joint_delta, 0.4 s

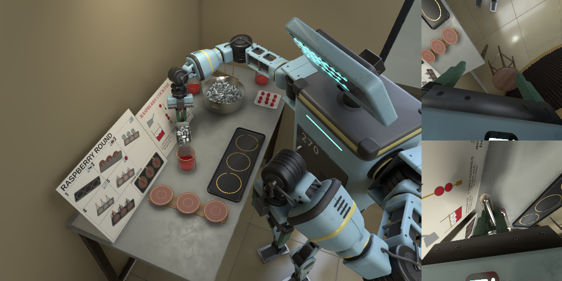R joints 88 84 -85 91 -71 73 110, 411 -503 987, 11 35 -93, -95 31 0, 15. L joints 115 35 -70 95 104 -116 65, 440 180 1248, 0 0 -100, 1 100 0, 110. Torso joints 499. Base. Camera 748 464 1970, -30 -61 -74, -90 44 1

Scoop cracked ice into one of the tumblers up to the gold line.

R533469512556367586625485 L500500500500500500500500 B500500500
